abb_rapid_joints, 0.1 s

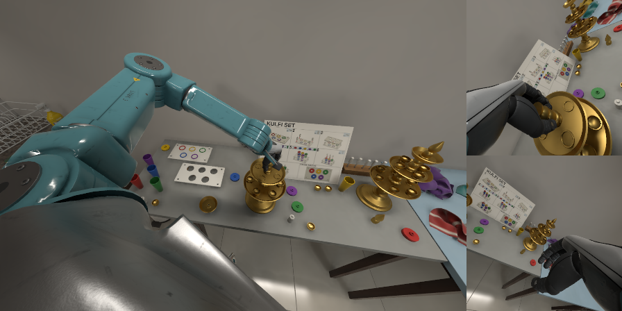R joints 63 85 -44 125 80 -72 29, 409 -353 417, 1 1 -100, 98 20 1, 30, tips 15 25 124, 24 70 125, 6 70 125. L joints 100 46 -119 118 44 -59 86, 471 185 254, 0 1 -100, -100 7 0, 19, tips 16 -29 124, 24 -63 126, 6 -64 125. Torso joints 460. Base. Head 39 46. Camera 90 51 699, 55 44 -72, 63 -78 0
T_ROB_R: MoveAbsJ [62.8,85.0,-44.4,124.7,80.0,-71.6,28.9], vmax, fine, tool0;
T_ROB_R: g_MoveTo 30.1;
T_ROB_R: Set_thumb [15.0,24.7,124.4];
T_ROB_R: Set_index [23.7,69.7,125.4];
T_ROB_R: Set_middle [6.1,69.9,124.9];
T_ROB_L: MoveAbsJ [100.4,45.8,-118.7,117.9,43.8,-59.2,86.4], vmax, fine, tool0;
T_ROB_L: g_MoveTo 19.2;
T_ROB_L: Set_thumb [16.3,-28.9,124.1];
T_ROB_L: Set_index [24.5,-62.7,126.0];
T_ROB_L: Set_middle [6.1,-63.5,125.1];
Set_torso [460.3];
Set_base [0.0,0.0,0.0];
Set_head [38.7,45.7];

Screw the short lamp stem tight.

T_ROB_R: MoveAbsJ [62.7,85.1,-44.4,124.8,80.1,-71.5,28.8], vmax, fine, tool0;
T_ROB_R: g_MoveTo 30.3;
T_ROB_R: Set_thumb [14.8,25.5,123.8];
T_ROB_R: Set_index [23.7,69.9,125.1];
T_ROB_R: Set_middle [6.2,69.7,124.9];
T_ROB_L: MoveAbsJ [105.5,49.3,-125.4,114.0,54.1,-36.6,56.3], vmax, fine, tool0;
T_ROB_L: g_MoveTo 4.2;
T_ROB_L: Set_thumb [16.7,-43.4,120.2];
T_ROB_L: Set_index [22.7,-54.0,123.5];
T_ROB_L: Set_middle [5.8,-56.4,122.7];
Set_base [-0.1,0.1,0.0];
Set_head [38.6,45.7];
